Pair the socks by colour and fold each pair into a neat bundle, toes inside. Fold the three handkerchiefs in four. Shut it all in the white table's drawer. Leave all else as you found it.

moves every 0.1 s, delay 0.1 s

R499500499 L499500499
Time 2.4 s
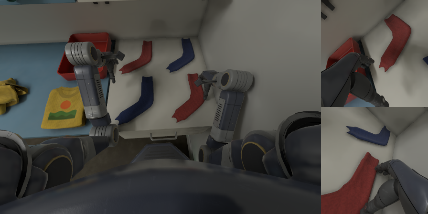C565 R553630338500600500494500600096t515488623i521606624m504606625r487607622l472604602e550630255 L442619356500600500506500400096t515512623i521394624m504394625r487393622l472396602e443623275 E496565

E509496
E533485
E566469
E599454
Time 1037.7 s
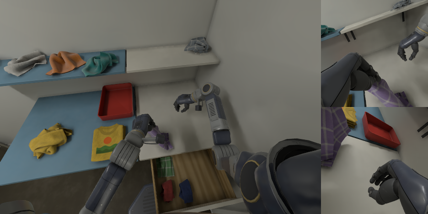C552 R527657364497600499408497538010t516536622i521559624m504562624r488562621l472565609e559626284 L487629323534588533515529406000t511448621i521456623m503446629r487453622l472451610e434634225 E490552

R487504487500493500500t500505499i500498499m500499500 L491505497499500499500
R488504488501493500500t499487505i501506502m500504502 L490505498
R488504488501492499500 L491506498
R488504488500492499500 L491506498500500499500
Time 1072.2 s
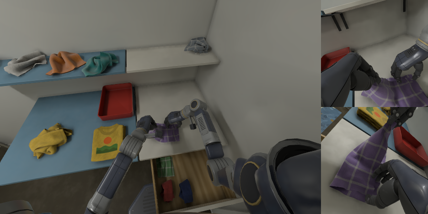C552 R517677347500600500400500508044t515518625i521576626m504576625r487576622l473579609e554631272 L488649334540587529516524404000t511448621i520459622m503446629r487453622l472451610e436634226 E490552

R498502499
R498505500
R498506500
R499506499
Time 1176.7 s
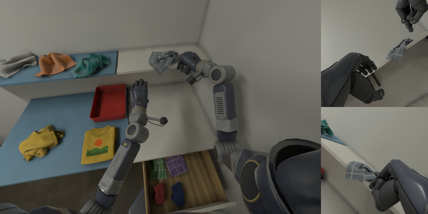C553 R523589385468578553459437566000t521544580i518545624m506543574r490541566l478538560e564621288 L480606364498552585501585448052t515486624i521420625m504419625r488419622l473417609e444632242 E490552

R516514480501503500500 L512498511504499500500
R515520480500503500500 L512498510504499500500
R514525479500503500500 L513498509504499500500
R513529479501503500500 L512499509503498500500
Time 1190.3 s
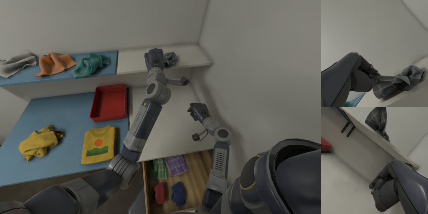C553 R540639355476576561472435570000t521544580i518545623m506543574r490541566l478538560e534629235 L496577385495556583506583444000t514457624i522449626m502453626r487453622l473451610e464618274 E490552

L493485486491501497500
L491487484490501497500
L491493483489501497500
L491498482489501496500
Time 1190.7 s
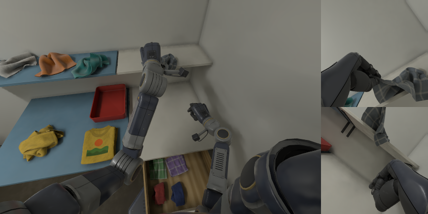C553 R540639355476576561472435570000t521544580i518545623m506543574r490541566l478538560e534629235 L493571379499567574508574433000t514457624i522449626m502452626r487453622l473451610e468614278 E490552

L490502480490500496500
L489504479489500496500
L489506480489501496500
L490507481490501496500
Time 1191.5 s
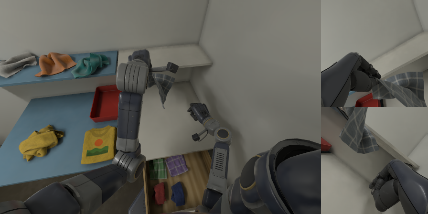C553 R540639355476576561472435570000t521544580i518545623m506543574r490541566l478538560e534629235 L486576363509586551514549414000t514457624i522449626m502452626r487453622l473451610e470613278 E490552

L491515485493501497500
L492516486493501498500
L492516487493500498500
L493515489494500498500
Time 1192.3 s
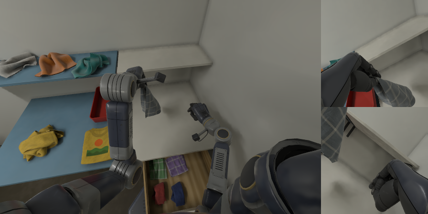C553 R540639356476576561472435570000t521544580i518545623m506543574r490541566l478538560e534629235 L481588353515593534515532406000t514457624i522449626m502452626r487453622l473451610e467617274 E490552

L499500498
hold
hold
hold
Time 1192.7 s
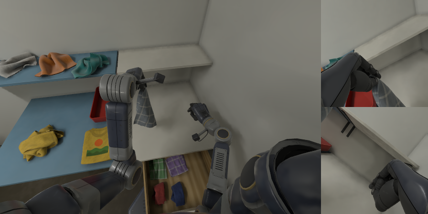C553 R540639356476576561472435570000t521544580i518545623m506543574r490541566l478538560e534629235 L480589352516593533515531406000t514457624i522449626m502452626r487453622l473451610e467617274 E490552

hold
Ri499505502
Rt500501508i498513504m500500504r500499501
Rt498492528i498530505m499505522r500498514l500499505
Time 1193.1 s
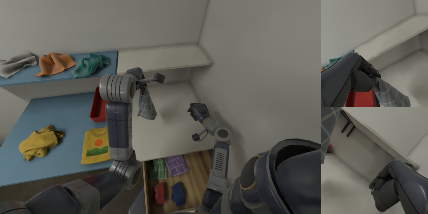C553 R540639356476576561472435570000t521544580i518545624m506543574r490541566l478538560e534629235 L480589352516593533515531406000t514457624i522449626m502452626r487453622l473451610e467617274 E490552

Rt496468543i501543503m498528544r499507538l500501526
Rt495450534i503546498m499552544r497544553l497525546
Rt497452515i503530497m500552527r497562541l493554540
Rt499472501i502518496m499534508r499552517l494561517
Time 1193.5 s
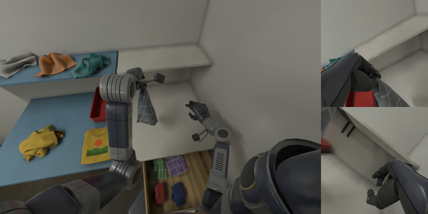C553 R540639356476576561472435570025t518528617i517579629m505556609r489540593l479536577e534629235 L480589352516593533515531406000t514457624i522449626m502452626r487453622l473451610e467617274 E490552

Rt499488498i502508498m500518500r499530500l498538499
Rr500513498l501516494
Rl500508496
Rt500499500
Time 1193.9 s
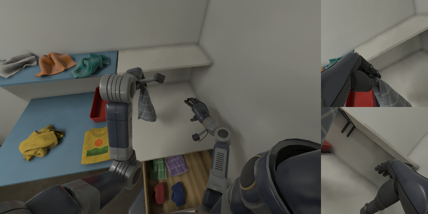C553 R540639356476576561472435570096t515489623i521605624m504605625r487604622l472598605e534629235 L480589352516593533515531406000t514457624i522449626m502452626r487453622l473451610e467617274 E490552

hold
hold
hold
hold
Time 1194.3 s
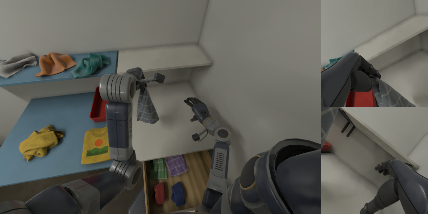C553 R540639356476576561472435570096t515488623i521606624m504606625r487606622l472604602e534629235 L480589352516593533515531406000t514457624i522449626m502452626r487453622l473451610e467617274 E490552

hold
hold
hold
hold
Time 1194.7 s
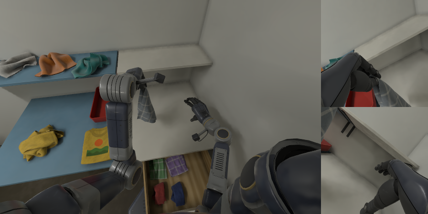C553 R540639356476576561472435570096t515488623i521606624m504606625r487606622l472605602e534629235 L480589352516593533515531406000t514457624i522449626m502452626r487453622l473451610e467617274 E490552

hold
hold
hold
hold
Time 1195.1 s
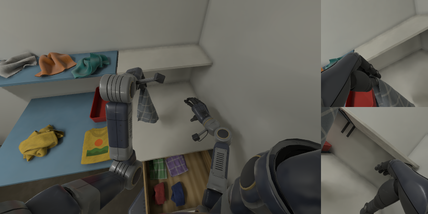C553 R540639356476576561472435570096t515488623i521606624m504606625r487606622l472604602e534629235 L480589352516593533515531406000t514457624i522449626m502452626r487453622l473451610e467617274 E490552

hold
hold
hold
hold
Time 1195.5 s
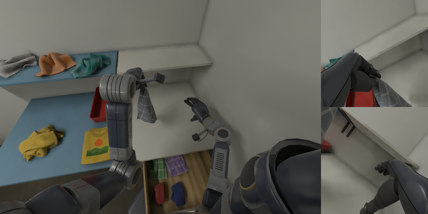C553 R540639356476576561472435570096t515488623i521606624m504606625r487606622l472605602e534629235 L480589352516593533515531406000t514457624i522449626m502452626r487453622l473451610e467617274 E490552

hold
hold
hold
hold
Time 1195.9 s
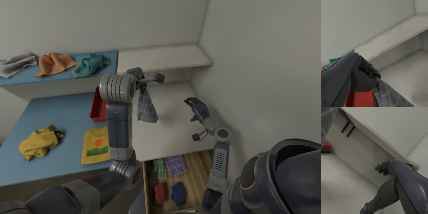C553 R540639356476576561472435570096t515488623i521606624m504606625r487606622l472605602e534629235 L480589352516593533515531406000t514457624i522449626m502452626r487453622l473451610e467617274 E490552

hold
hold
hold
hold
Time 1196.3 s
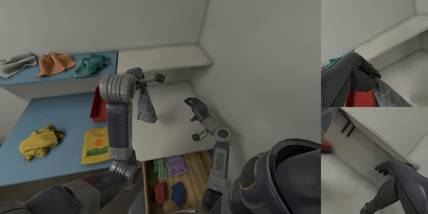C553 R540639356476576561472435570096t515488623i521606624m504606625r487606622l472605602e534629235 L480589352516593533515531406000t514457624i522449626m502452626r487453622l473451610e467617274 E490552

hold
hold
hold
hold
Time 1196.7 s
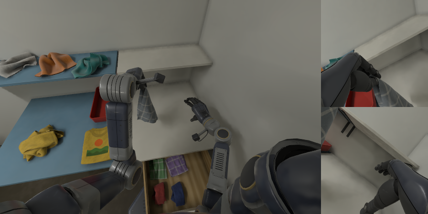C553 R540639356476576561472435570096t515488623i521606624m504606625r487606622l472605602e534629235 L480589352516593533515531406000t514457624i522449626m502452626r487453622l473451610e467617274 E490552

hold
hold
hold
hold
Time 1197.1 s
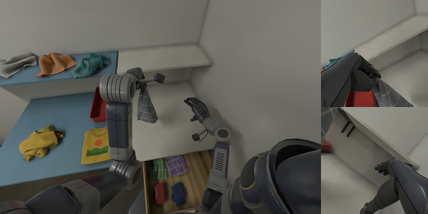C553 R540639356476576561472435570096t515488623i521606624m504606625r487606622l472605602e534629235 L480589352516593533515531406000t514457624i522449626m502452626r487453622l473451610e467617274 E490552

hold
hold
hold
hold
L500500499500498501500
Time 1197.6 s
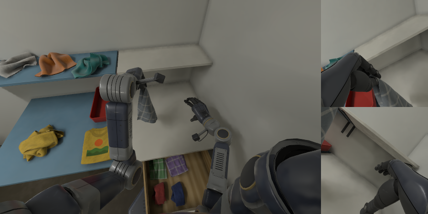C553 R540639356476576561472435570096t515488623i521606624m504606625r487606622l472605602e534629235 L480589352516593533515531406000t514457624i522449626m502452626r487453622l473451610e467617274 E490552

L500500500500496501500
L500500501500495502500
L501500502500494502500
L501501502500493502500
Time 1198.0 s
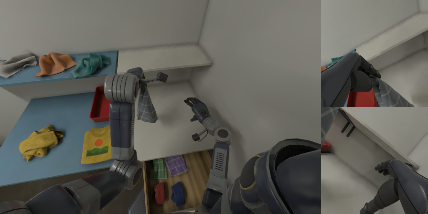C553 R540639356476576561472435570096t515488623i521606624m504606625r487606622l472605602e534629235 L480589353512593533519531407000t514457624i522449626m502452626r487453622l473451610e468617274 E490552

L501501502500492503500
L501501502500492503500
L501501502500492503500
L501500502501492503500
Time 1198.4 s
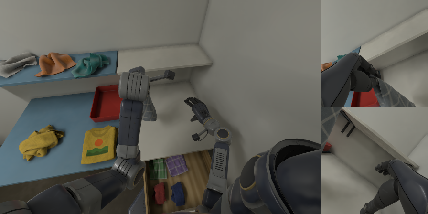C553 R540639356476576561472435570096t515488623i521606624m504606625r487606622l472604602e534629235 L481589354505594534529532410000t514457624i522448626m502452626r487453622l473451610e470616274 E490552

L501500502501492503500
L501501502500492503500
L501501502500492503500
L501501503500492503500
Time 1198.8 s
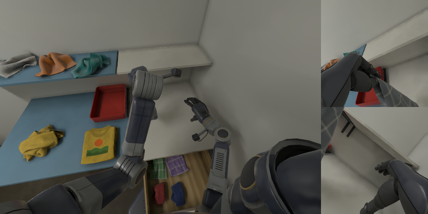C553 R540639356476576561472435570096t515488623i521606624m504606625r487606622l472605602e534629235 L482590356496594535538534414000t514457624i522448626m502452626r487453622l473451610e471614275 E490552

L501500503500492503500
L501500502500492503500
L502501502500492503500
L502501503500492503500
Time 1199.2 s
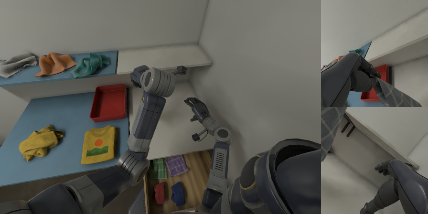C553 R540639355476576561472435570096t515488623i521606624m504606625r487606622l472605602e534629235 L482590358487593533547535419000t514457624i522448626m502452626r487453622l473451610e474612276 E490552

L501501502500492503500
L500501502501492503500
L501500503501492503500
L501501503500492502500
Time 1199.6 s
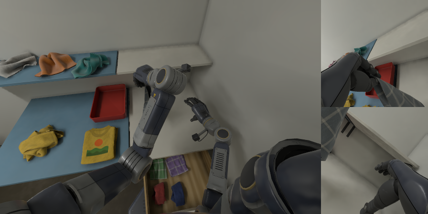C553 R540639355476576561472435570096t515488623i521606624m504606625r487606622l472604602e534629235 L483591359480593532554538425000t514457624i522448626m502452626r487453622l473451610e476610278 E490552

L501501502500492502500
L501501502500492503500
L501500502500492503500
L501500502500492503500
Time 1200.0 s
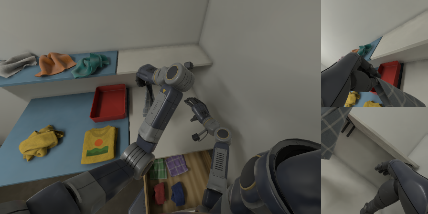C553 R540639355476576561472435570096t515488623i521606624m504606625r487606622l472604602e534629235 L483591361472592529561540432000t514457624i522448626m502452626r487453622l473451610e478606280 E490552

L500500502500493503500
L500501502500495502500
L500500501500496501500
hold
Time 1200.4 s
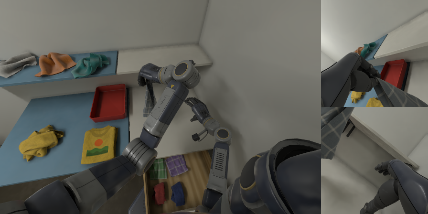C553 R540639355476576561472435570096t515488623i521606624m504606625r487606622l472604602e534629235 L484591363464590525567543440000t514457624i522448626m502452626r487453622l473451610e480603282 E490552

hold
hold
hold
hold
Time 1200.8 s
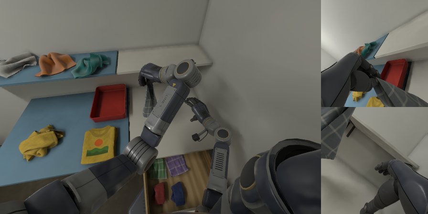C553 R540639355476576561472435570096t515488623i521606624m504606625r487606622l472605602e534629235 L484591363463590524568543441000t514457624i522448626m502452626r487453622l473451610e480602283 E490552

hold
hold
hold
hold
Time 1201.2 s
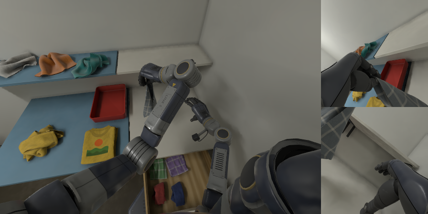C553 R540639355476576561472435570096t515488623i521606624m504606625r487606622l472604602e534629235 L484591363464590524568543441000t514457624i522448626m502452626r487453622l473451610e480602283 E490552

hold
hold
hold
hold
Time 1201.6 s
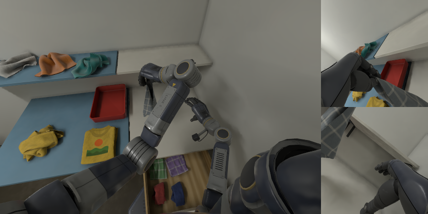C553 R540639355476576561472435570096t515488623i521606624m504606625r487606622l472605602e534629235 L484591363464590524568543441000t514457624i522449626m502452626r487453622l473451610e480602283 E490552

hold
hold
hold
hold
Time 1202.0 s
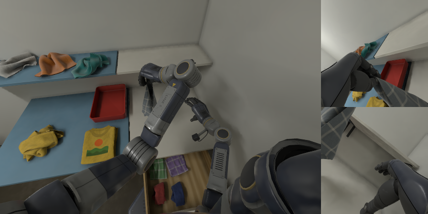C553 R540639355476576561472435570096t515488623i521606624m504606625r487606622l472604602e534629235 L484591363464590524568543441000t514456624i522448626m502451626r487453622l473451610e480602283 E490552

hold
hold
Lt507462477
hold
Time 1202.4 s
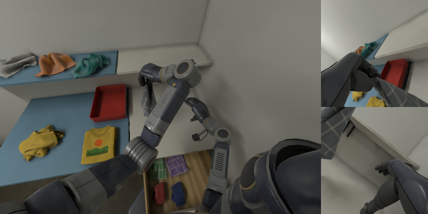C553 R540639355476576561472435570096t515488623i521606624m504606625r487606622l472605602e534629235 L484591363464590524568543441000t514455623i523449626m502450627r487453622l473451610e480602283 E490552

hold
hold
hold
hold
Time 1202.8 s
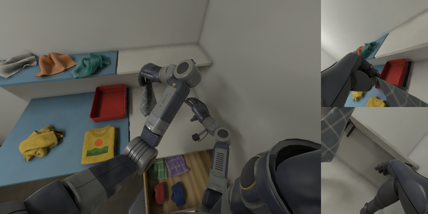C553 R540639355476576561472435570096t515488623i521606624m504606625r487606622l472605602e534629235 L484591363464590524568543441000t514454623i523449626m501449627r487453622l473451610e480602283 E490552

hold
hold
hold
hold
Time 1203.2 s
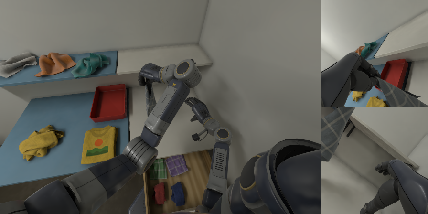C553 R540639355476576561472435570096t515488623i521606624m504606625r487606622l472604602e534629235 L484591363464590524568543441000t514454623i523449626m501449627r487453622l473451610e480602283 E490552

hold
hold
Lm504516491
hold
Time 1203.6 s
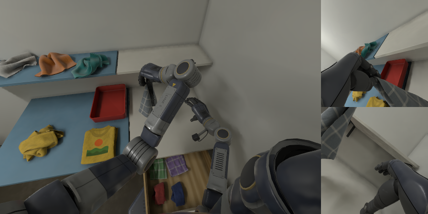C553 R540639355476576561472435570096t515488623i521606624m504606625r487606622l472605602e534629235 L484591363464590524568543441000t514454623i523449626m501449627r487453622l473451610e480602283 E490552

hold
hold
hold
hold
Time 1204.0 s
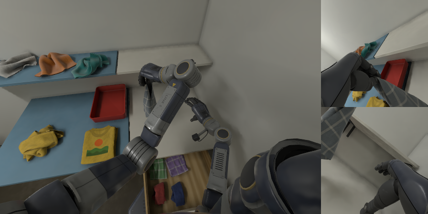C553 R540639355476576561472435570096t515488623i521606624m504606625r487606622l472605602e534629235 L484591363464590524568543441000t514454623i523449626m503448628r487453622l473451610e480602283 E490552

hold
hold
hold
hold
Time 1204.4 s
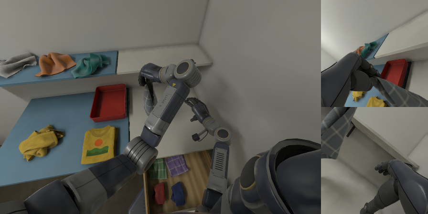C553 R540639355476576561472435570096t515488623i521606624m504606625r487606622l472604602e534629235 L484591363464590524568543441000t514454623i523449626m503448628r487453622l473451610e480602283 E490552

hold
hold
hold
hold
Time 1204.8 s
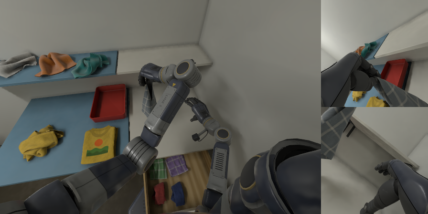C553 R540639355476576561472435570096t515488623i521606624m504606625r487606622l472604602e534629235 L484591363464590524568543441000t514454623i523449626m503448628r487453622l473451610e480602283 E490552

hold
hold
hold
hold
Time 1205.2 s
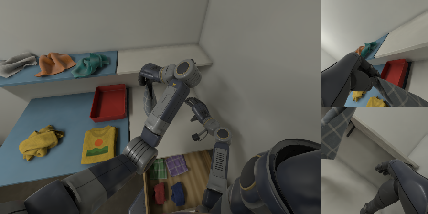C553 R540639355476576561472435570096t515488623i521606624m504606625r487606622l472604602e534629235 L484591363464590524568543441000t514454623i523449626m503448628r487453622l473451610e480602283 E490552

hold
hold
hold
hold
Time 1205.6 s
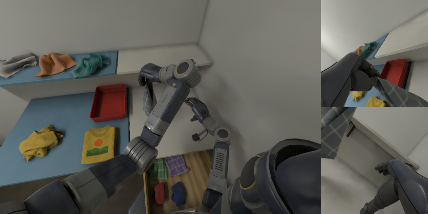C553 R540639355476576561472435570096t515488623i521606624m504606625r487606622l472604602e534629235 L484591363464590524568543441000t514454623i523449626m503448628r487453622l473451610e480602283 E490552

hold
hold
hold
hold
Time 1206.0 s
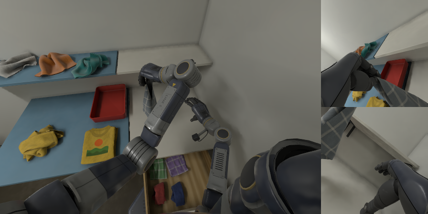C553 R540639355476576561472435570096t515488623i521606624m504606625r487606622l472604602e534629235 L484591363464590524568543441000t514454623i523449626m503448628r487453622l473451610e480602283 E490552

hold
hold
hold
hold
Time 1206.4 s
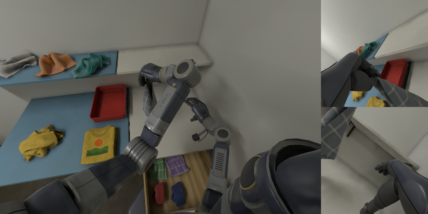C553 R540639355476576561472435570096t515488623i521606624m504606625r487606622l472605602e534629235 L484591363464590524568543441000t514454623i523449626m503448628r487453622l473451610e480602283 E490552

hold
hold
hold
hold
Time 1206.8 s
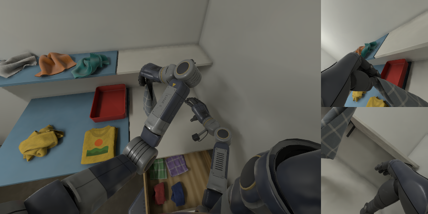C553 R540639355476576561472435570096t515488623i521606624m504606625r487606622l472604602e534629235 L484591363464590524568543441000t514454623i523449626m503448628r487453622l473451610e480602283 E490552

hold
hold
hold
hold
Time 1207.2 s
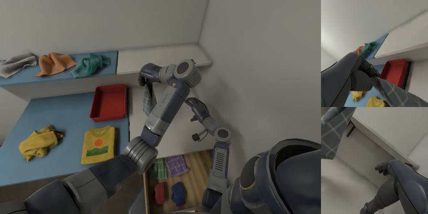C553 R540639355476576561472435570096t515488623i521606624m504606625r487606622l472604602e534629235 L484591363464590524568543441000t514454623i523449626m503448628r487453622l473451610e480602283 E490552

hold
hold
hold
hold
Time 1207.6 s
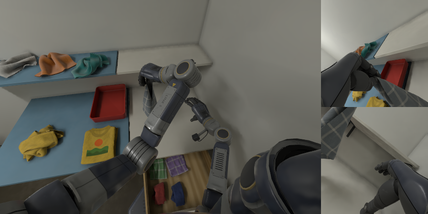C553 R540639355476576561472435570096t515488623i521606624m504606625r487606622l472604602e534629235 L484591363464590524568543441000t514454623i523449626m503448628r487453622l473451610e480602283 E490552

hold
hold
hold
L498500500500499500500
L498500502500498501500
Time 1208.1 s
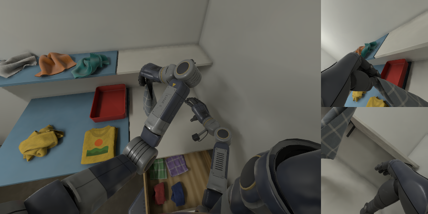C553 R540639355476576561472435570096t515488623i521606624m504606625r487606622l472605602e534629235 L484591363464590524568543441000t514454623i523449626m503448628r487453622l473451610e480602283 E490552

L498500504500497501500
L498500505500497501500
L498500506499496502500
L498499506499496502500
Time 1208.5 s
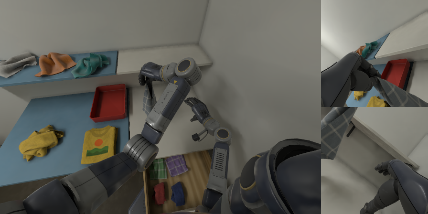C553 R540639355476576561472435570096t515488623i521606624m504606625r487606622l472605602e534629235 L484592365461589522569544443000t514454623i523449626m503448628r487453622l473451610e481600284 E490552

L498499506499496501500
L497500506500496501500
L497500506500496502500
L498500507499497502500
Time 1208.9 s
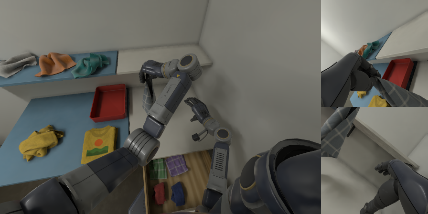C553 R540639355476576561472435570096t515488623i521606624m504606625r487606622l472604602e534629235 L483591368458589518572545447000t514454623i523449626m503448628r487453622l473451610e482595287 E490552

L498499506499497501500
L498500505499496501500
L498500503500497501500
L498499502500498501500
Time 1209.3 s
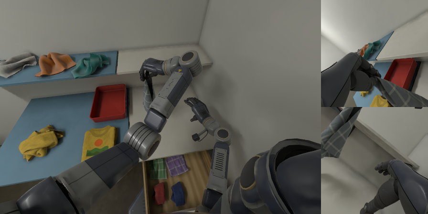C553 R540639355476576561472435570096t515488623i521606624m504606625r487606622l472605602e534629235 L483592372454588514574546451000t514454623i523448626m503448628r487453622l473451610e483589290 E490552

hold
hold
hold
hold
